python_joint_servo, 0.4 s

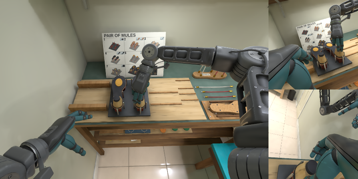R joints 111 75 -118 98 134 -78 -90, 442 -347 1016, 0 4 -100, -25 97 4, 47, tips 14 15 124, 24 77 125, 6 77 126, -10 42 62. L joints 36 7 -28 120 50 -93 20, 437 -51 1107, -14 -39 -91, -70 69 -18, 96, tips 15 12 123, 21 -106 124, 4 -106 125, -13 -107 122. Torso joints 363. Head -46 50. Camera 213 -56 1523, 44 -46 -77, -72 -69 0
right.servo_j([1.929, 1.301, -2.068, 1.718, 2.335, -1.355, -1.576])
right.gripper.move(0.047)
right.move_thumb(0.014, 0.015, 0.124)
right.move_index(0.024, 0.077, 0.125)
right.move_middle(0.006, 0.077, 0.126)
right.move_ring(-0.010, 0.042, 0.062)
left.servo_j([0.626, 0.126, -0.494, 2.098, 0.872, -1.621, 0.341])
left.gripper.move(0.096)
left.move_thumb(0.015, 0.012, 0.123)
left.move_index(0.021, -0.106, 0.124)
left.move_middle(0.004, -0.106, 0.125)
left.move_ring(-0.013, -0.107, 0.122)
torso.move(0.363)
head.move(-0.810, 0.877)

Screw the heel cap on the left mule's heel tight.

right.servo_j([1.915, 1.163, -2.076, 1.615, 2.353, -1.548, -1.857])
right.gripper.move(0.042)
right.move_thumb(0.014, 0.018, 0.124)
right.move_index(0.024, 0.076, 0.125)
right.move_middle(0.006, 0.075, 0.125)
right.move_ring(-0.010, 0.041, 0.065)
left.servo_j([0.628, 0.126, -0.493, 2.097, 0.872, -1.622, 0.340])
head.move(-0.808, 0.878)
